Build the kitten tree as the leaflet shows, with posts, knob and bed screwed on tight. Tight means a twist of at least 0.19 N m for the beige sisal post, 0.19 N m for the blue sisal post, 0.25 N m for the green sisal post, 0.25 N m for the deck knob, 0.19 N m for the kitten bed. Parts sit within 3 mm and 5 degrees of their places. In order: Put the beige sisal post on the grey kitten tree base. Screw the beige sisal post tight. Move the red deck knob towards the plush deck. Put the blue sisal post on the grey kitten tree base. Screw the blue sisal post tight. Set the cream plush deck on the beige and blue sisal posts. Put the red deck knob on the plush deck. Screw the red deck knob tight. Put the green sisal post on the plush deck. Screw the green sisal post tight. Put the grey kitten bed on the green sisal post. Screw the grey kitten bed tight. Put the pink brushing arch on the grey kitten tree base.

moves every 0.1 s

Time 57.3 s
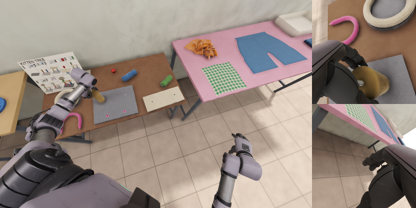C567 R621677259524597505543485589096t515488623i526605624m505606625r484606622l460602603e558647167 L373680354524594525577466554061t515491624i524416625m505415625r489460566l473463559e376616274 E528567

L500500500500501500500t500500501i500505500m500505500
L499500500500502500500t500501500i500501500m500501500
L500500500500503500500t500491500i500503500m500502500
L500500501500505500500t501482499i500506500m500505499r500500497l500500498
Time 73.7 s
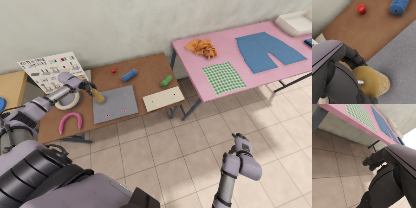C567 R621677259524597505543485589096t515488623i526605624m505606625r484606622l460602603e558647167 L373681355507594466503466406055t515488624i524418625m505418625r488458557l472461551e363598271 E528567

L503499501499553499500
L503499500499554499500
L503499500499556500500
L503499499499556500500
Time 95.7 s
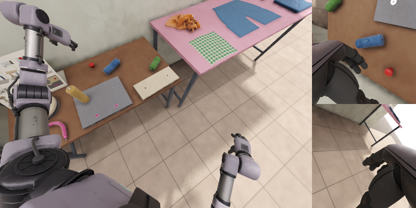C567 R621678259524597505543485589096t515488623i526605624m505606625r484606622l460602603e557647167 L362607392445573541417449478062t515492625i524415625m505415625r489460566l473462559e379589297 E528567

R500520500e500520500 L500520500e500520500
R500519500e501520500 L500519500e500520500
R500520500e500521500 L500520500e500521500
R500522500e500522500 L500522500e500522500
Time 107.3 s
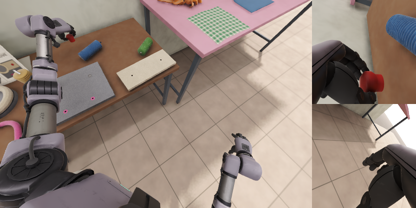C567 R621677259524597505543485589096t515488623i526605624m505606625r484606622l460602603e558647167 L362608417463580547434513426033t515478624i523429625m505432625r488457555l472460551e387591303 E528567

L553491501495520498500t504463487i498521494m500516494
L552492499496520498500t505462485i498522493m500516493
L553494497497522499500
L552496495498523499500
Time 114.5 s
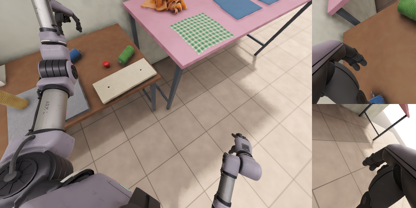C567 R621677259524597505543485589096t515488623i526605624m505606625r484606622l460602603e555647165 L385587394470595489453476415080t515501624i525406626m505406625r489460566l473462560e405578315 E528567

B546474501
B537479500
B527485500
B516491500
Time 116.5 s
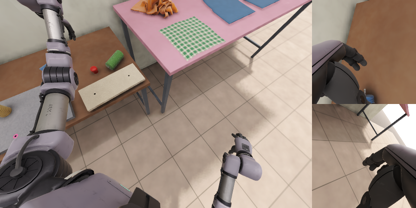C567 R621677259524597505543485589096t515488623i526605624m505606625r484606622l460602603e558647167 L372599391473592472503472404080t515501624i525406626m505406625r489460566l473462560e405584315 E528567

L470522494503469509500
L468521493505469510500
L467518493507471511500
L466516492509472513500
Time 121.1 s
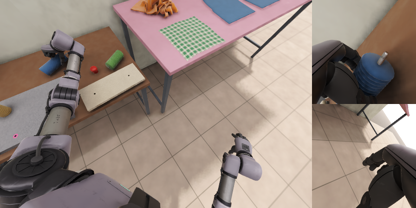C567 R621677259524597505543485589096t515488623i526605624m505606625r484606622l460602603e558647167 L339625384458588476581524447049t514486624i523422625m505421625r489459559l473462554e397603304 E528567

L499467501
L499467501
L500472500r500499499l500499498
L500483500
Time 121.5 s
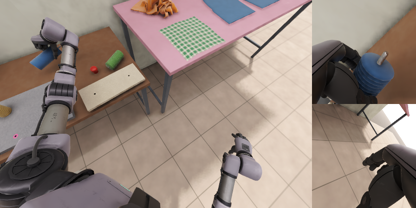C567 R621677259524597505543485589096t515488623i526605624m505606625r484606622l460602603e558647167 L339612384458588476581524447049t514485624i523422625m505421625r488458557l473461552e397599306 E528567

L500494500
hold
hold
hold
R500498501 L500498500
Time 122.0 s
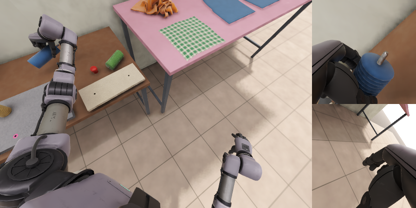C567 R621677259524597505543485589096t515488623i526605624m505606625r484606622l460602603e558647167 L339611384458588476581524447049t514485624i523422625m505421625r488458556l472461551e397598306 E528567

R500495500e500495500 L500495500e500495500
R500492500e500491500 L500491500e500491500
R500489500e499488500 L500488501e500487500
R499487501e499486500 L500485501e500485500
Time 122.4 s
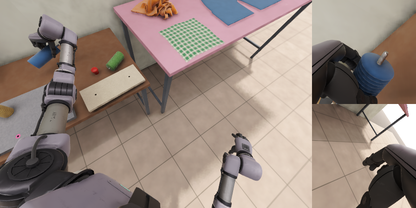C567 R621676259524597505543485589096t515488623i526605624m505606625r484606622l460602603e558647167 L339611384458588476581524447049t514485624i523422625m505421625r488458556l472461551e397598306 E528567

R499483501e499482500 L500481500e500482500
R500480500e500480500 L500479500e500479500
R500476500e501478500 L500476500e500477501
R500474500e502478500 L500474500e501476502
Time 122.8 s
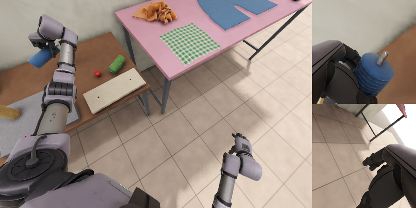C567 R621676259524597505543485589096t515488623i526605624m505606625r484606622l460602603e558647167 L339611384458588476581524447049t514485624i523422625m505421625r488458556l472461551e397598306 E528567

R500474501e502478500 L500473501e501476502
R500477501e501479500 L500476501e501477501
R500479500e500479500 L500478500e500478500
R500478500e500478500 L500477500t505459487r500499499l500499500e500478500
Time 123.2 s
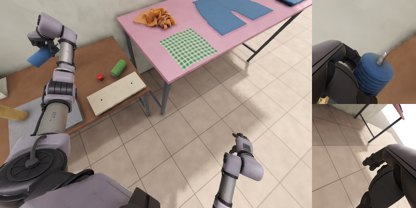C567 R621675259524597505543485589096t515488623i526605624m505606625r484606622l460602603e559646167 L339609384458588476581524447049t514485624i523422625m505421625r488458556l472461551e397597307 E528567

R499479500e500479500 L500478500e500478500
R500479500e500479500 L500478500e500478501
R500478500e500478500 L500477500e500478501
R500480500e500479500 L500479500e500478500
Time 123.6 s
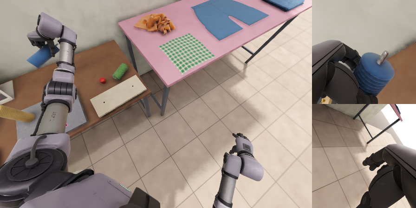C567 R621675259524597505543485589096t515488623i526605624m505606625r484606622l460602603e559646166 L339609384458588476581524447049t515485624i523422625m505421625r488457556l472460551e397597307 E528567

R499479500e500478500 L500477500e500477501
R499478500e500478500 L499476501e500477501
R500478501e500479500 L499477501e500478501
R500479501e500479500 L500479500e500479500
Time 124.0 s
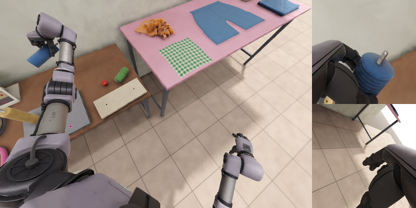C567 R621675259524597505543485589096t515488623i526605624m505606625r484606622l460602603e559646166 L339609384458588476581524447049t515485624i523422625m505421625r488457556l472460551e397597307 E528567

R500480500e500479500 L500480500e500480500
R500481500e500479500 L500480500e500479500
R500479500e500479500 L500478500e500478501
R500478501e500479500 L500477500e500478500
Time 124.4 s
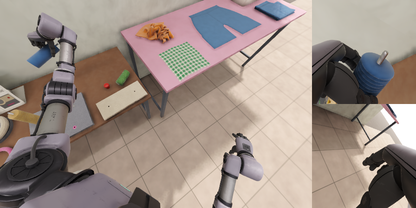C567 R621675259524597505543485589096t515488623i526605624m505606625r484606622l460602603e559646167 L339609384458588476581524447049t515485624i523422625m505421625r488457556l472460551e397597307 E528567

R500479500e500479500 L500478500e500479500
R499479500e500479500 L500478500e501479501
R499479500e500479500 L500478500e501478501
R500480501e500479500 L500479501e501478501
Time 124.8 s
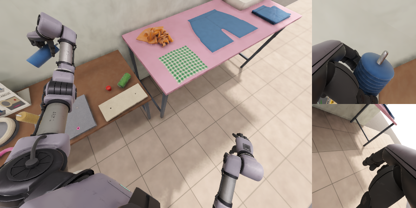C567 R621675259524597505543485589096t515488623i526605624m505606625r484606622l460602603e559646167 L339609384458588476581524447049t515485624i523422625m505421625r488457556l472460551e397597307 E528567

R500479501e500479500 L500479501e500479500
R500478500e501479500 L500477500e500478501
R500479500e500479500 L500478500e500479500
R500479500e500479500 L500478500e500479500
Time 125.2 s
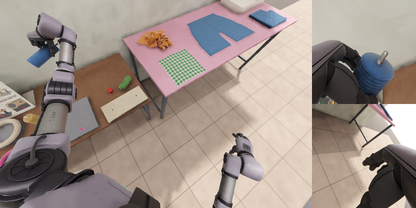C567 R621675259524597505543485589096t515488623i526605624m505606625r484606622l460602603e559646167 L339609384458588476581524447049t515485624i523422625m505421625r488457556l472460551e397597307 E528567

R500479500e500479500 L500478500e500478500
R500479500e500479500 L500478500e500479501
R499479500e500479500 L500478500e500478501
R499480500e499479500 L500479500e500478500
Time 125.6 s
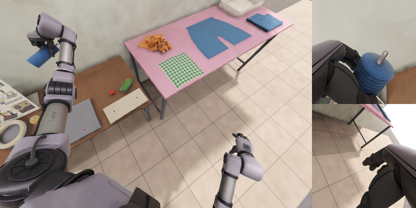C567 R621675259524597505543485589096t515488623i526605624m505606625r484606622l460602603e559646166 L339609384458588476581524447049t515485624i523422625m505421625r488457556l472460551e397597307 E528567

R500480501e499479500 L500479501e500479500
R500479500e501479500 L500478500e501478501
R500479500e500479500 L500478500e500478501
R500478500e500479500 L500477500e500478501
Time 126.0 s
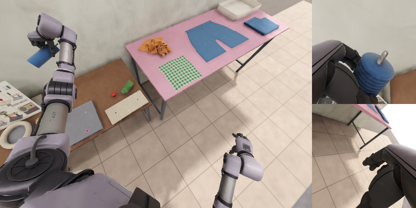C567 R621675259524597505543485589096t515488623i526605624m505606625r484606622l460602603e559646166 L339609384458588476581524447049t515485624i523422625m505421625r488457556l472460551e397597307 E528567

R500479501e500479500 L500478500e500478501
R500479501e500479501 L500479500e500479500
R500481500e499479500 L500481500e500479500
R500484500e498479500 L500483500e500480499
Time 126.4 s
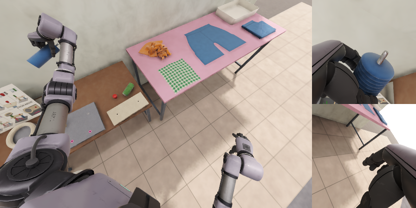C567 R621675259524597505543485589096t515488623i526605624m505606625r484606622l460602603e559647167 L339610384458588476581524447049t515485624i523422625m505421625r488457556l472460551e397598306 E528567

R499488500e498484500 L500486501e500484500
R499491500e499490500 L500490501e501489500
R500494500e500494500 L500493500t503459487e500494500
hold
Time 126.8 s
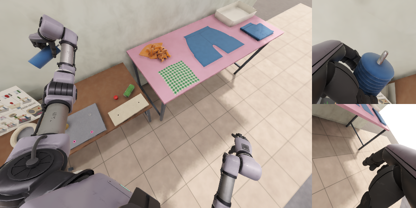C567 R621677259524597505543485589096t515488623i526605624m505606625r484606622l460602603e558647167 L339611384458588476581524447049t515485624i523422625m505421625r488457556l472460551e397598306 E528567

hold
hold
hold
B497502503
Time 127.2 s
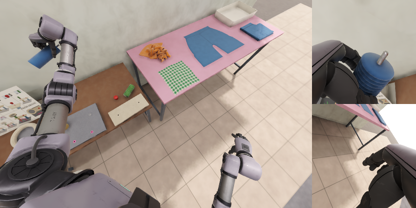C567 R621677259524597505543485589096t515488623i526605624m505606625r484606622l460602603e558647167 L339611384458588476581524447049t515485624i523422625m505421625r488457556l472460551e397598306 E528567

B486507513
R498500500 B472515527
B462520537
B459522540
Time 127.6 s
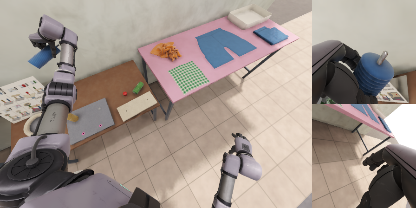C567 R621677259524597505543485589096t515488623i526605624m505606625r484606622l460602603e560647167 L338611384458588476581524447049t515485624i523422625m505421625r488457556l472460551e401598309 E528567

B466518533
B479511520
B490506510
B489510513
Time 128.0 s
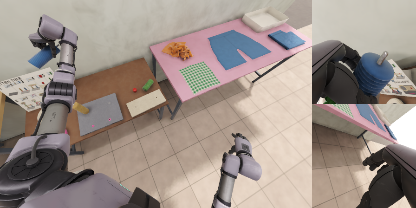C567 R621677259525597505543485589096t515488623i526605624m505606625r484606622l460602603e558647167 L339611384459588476581524447049t515485624i523422625m505421625r488457556l472460551e398598307 E528567

B480520526
B470529537
B467531539
B470527534
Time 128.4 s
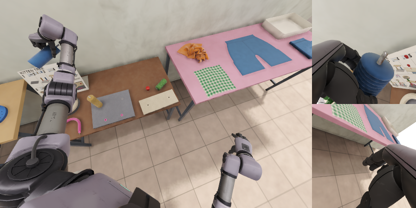C567 R621677259524597505543485589096t515488623i526605624m505606625r484606622l460602603e560647166 L338611384458588476581524447049t514485624i523422625m505421625r488457556l472460551e401598308 E528567

B482516521
hold
hold
hold
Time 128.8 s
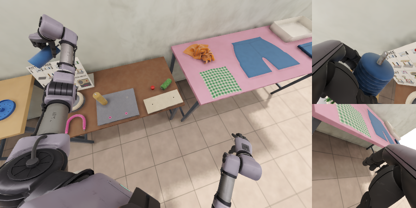C567 R621677259525597505543485589096t515488623i526605624m505606625r484606622l460602603e558647167 L339611384459588476581524447049t514485624i523422625m505421625r488457556l472460551e397598306 E528567

hold
hold
hold
hold
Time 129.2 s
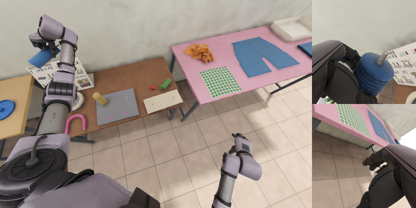C567 R621677259524597505543485589096t515488623i526605624m505606625r484606622l460602603e558647167 L339611384458588476581524447049t514485624i523422625m505421625r488457556l472460551e397598306 E528567

hold
L506512506499505497500
L513526512498511493500
L519537516498516490500
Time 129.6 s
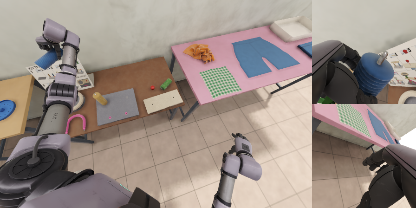C567 R621677259524597505543485589096t515488623i526605624m505606625r484606622l460602603e558647167 L342619387462590479577518438049t514485624i523422625m505421625r488457556l472460551e397600306 E528567

L523541517499518488500
L526542516499518487500
L528542514499518486500
L530542512500518486500
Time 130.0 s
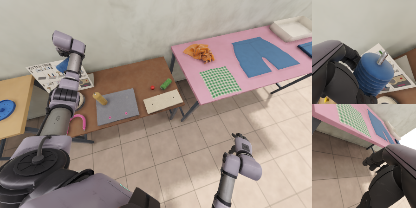C567 R621677259524597505543485589096t515488623i526605624m505606625r484606622l460602603e558647167 L354638394475596486559503420049t514485624i523422625m505421625r488457556l472460551e397605303 E528567

L532541510501517486500
L534540507501516485500
L537540506502516484500
L537537503503515485500
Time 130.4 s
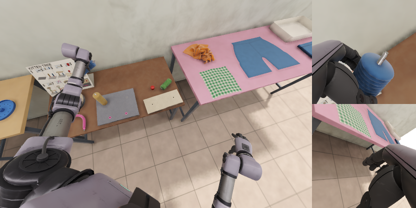C567 R621677259524597505543485589096t515488623i526605624m505606625r484606622l460602603e558647167 L370656397494599491538494408049t514485624i523422625m505421625r488457556l472460551e396610299 E528567

L538536500503514484500
L540536497504514483500
L541534494505513482500
L542532491505511481500
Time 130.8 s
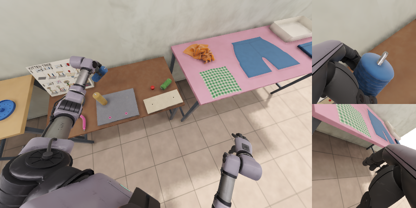C567 R621677259524597505543485589096t515488623i526605624m505606625r484606622l460602603e558647167 L388671395517598496518493402049t514485624i523422625m505421625r488457556l472460551e394616293 E528567

L542530489505510480500t506460487
L543528486506508479500
L543526482506506478500
L541525478507503476500
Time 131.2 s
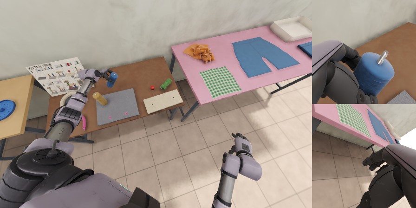C567 R621677259524597505543485589096t515488623i526605624m505606625r484606622l460602603e558647167 L408683389546589501505498400049t515485624i523422625m505421625r488457556l472460551e392622285 E528567

L540523475507499474500
L536523469506494472500
L530521466505490472500
L519521467503486475500
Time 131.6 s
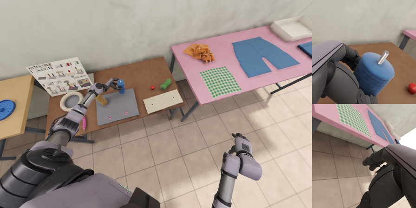C567 R621677259524597505543485589096t515488623i526605624m505606625r484606622l460602603e558647167 L423692376575564514516503401049t515485624i523422625m505421625r488457556l472460551e388628273 E528567

L510520472500485480500
L504521481499489488500
L501520492499495495500
L500513498
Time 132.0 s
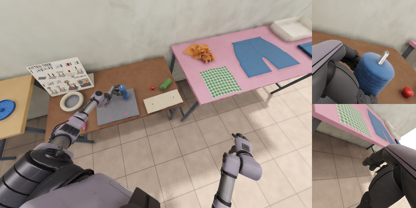C567 R621677259524597505543485589096t515488623i526605624m505606625r484606622l460602603e558647167 L425700370582552525529499404049t515485624i523422625m505421625r488457556l472460551e388631266 E528567

L500504500500500499500
hold
hold
L499502500501500499500
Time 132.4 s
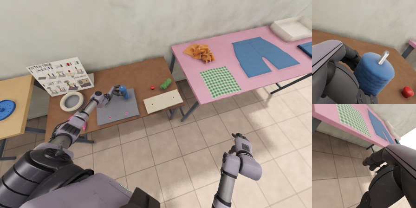C567 R621677259524597505543485589096t515488623i526605624m505606625r484606622l460602603e558647167 L426701370582551525529499404049t515485624i523422625m505421625r488457556l472460551e389631267 E528567

L499502500502500497500
L499500500502500497500
hold
Lt503460487
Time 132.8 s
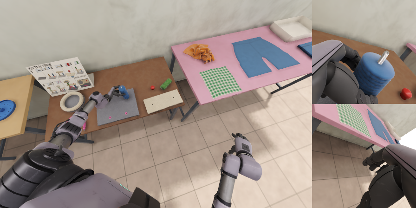C567 R621677259524597505543485589096t515488623i526605624m505606625r484606622l460602603e558647167 L425701370584548526529500404049t515485624i523422625m505421625r488457556l472460551e389631269 E528567

hold
hold
L500501501501500500500
L500502501
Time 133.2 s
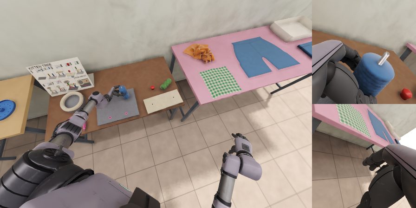C567 R621677259524597505543485589096t515488623i526605624m505606625r484606622l460602603e558647167 L425701370584548526529501404049t514485624i523422625m505421625r488457556l472460551e390631269 E528567

L500502500
L500503499
L500504499
L500505499
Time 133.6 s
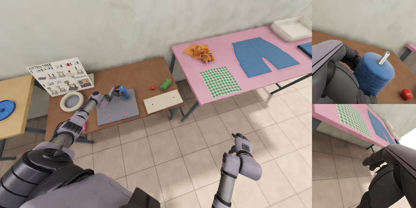C567 R621677259524597505543485589096t515488623i526605624m505606625r484606622l460602603e558647167 L425702370584548526529501404049t515485624i523422625m505421625r488457556l472460551e391631270 E528567

hold
hold
hold
L500502497
L500499497
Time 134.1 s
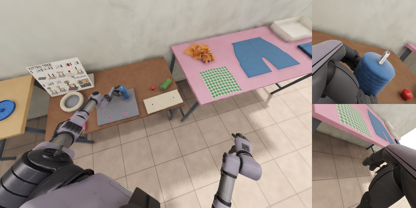C567 R621677259524597505543485589096t515488623i526605624m505606625r484606622l460602603e558647167 L425702370584548526529501404049t515485624i523421625m505421625r488457556l472460551e391631270 E528567

L501497498
L501496499
hold
hold
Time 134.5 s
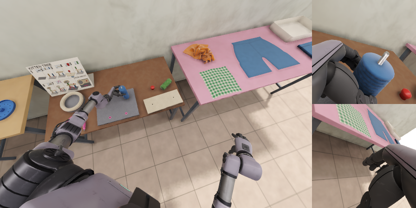C567 R621677259524597505543485589096t515488623i526605624m505606625r484606622l460602603e558647167 L425701370584548526529501404049t514485624i523422625m505420625r488457556l472460551e389631269 E528567

hold
hold
L499499500499500500500
hold
L500500501499500499500
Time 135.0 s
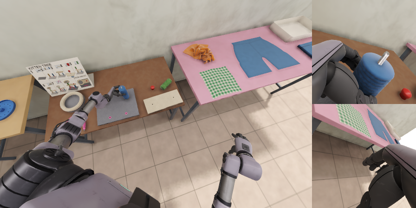C567 R621677259524597505543485589096t515488623i526605624m505606625r484606622l460602603e558647167 L425701370584548526529500404049t514485624i523422625m505420625r488457556l472460551e389631268 E528567

hold
hold
Lt506460487i499519497
hold
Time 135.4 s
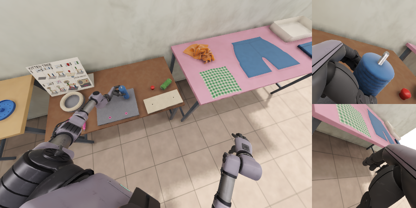C567 R621677259524597505543485589096t515488623i526605624m505606625r484606622l460602603e558647167 L425701370584548526529499404049t514485624i523422625m505420625r488457556l472460551e390631269 E528567

L499500499
L499501499
L500502500
L500502500
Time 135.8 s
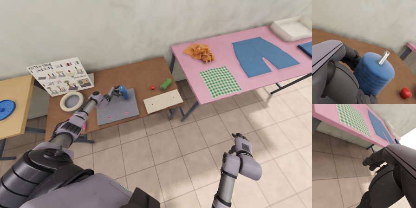C567 R621677259524597505543485589096t515488623i526605624m505606625r484606622l460602603e558647167 L425701369584548526529499404049t515485624i523422625m505421625r488457556l472460551e390631269 E528567

L500502500499501500500
L500503500
L500503500500500500500
hold
